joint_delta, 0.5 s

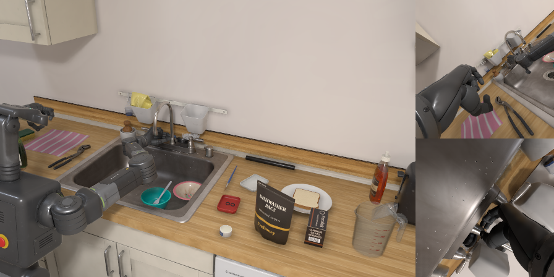R joints 103 16 -103 64 6 -63 13, 800 -181 53, 59 -80 -7, 81 59 1, 8, tips 12 36 121, 22 60 123, 6 59 124, -10 42 57, -22 42 52. L joints 95 64 -32 134 77 -79 43, 428 193 211, 50 -23 -84, -76 35 -55, 16, tips 17 -25 107, 17 -69 108, 6 -43 74, -10 -40 66, -21 -39 60. Torso joints 166. Base. Camera -644 -952 865, 83 33 -45, 37 -93 2

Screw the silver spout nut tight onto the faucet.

R500499501499499500499505t503497502i501504501m500502500r500498505l502498503 L500501501499501501499501t500500500i500500500m500500500r500500499l500500500 B500500499
